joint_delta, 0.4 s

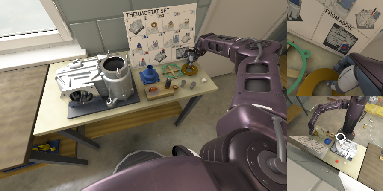R joints 90 58 -119 53 99 -45 23, 544 -490 719, -22 10 -97, 87 -43 -24, 12, tips 13 25 104, 18 50 104, 6 50 105, -8 34 53, -17 33 48. Torso joints 515. Base. Head -20 57. Camera 118 -28 1223, 52 -19 -84, -34 -94 0

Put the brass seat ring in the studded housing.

R534515502526481471512488t505536480i499483492m498479488r500500498l500500497 B500500500
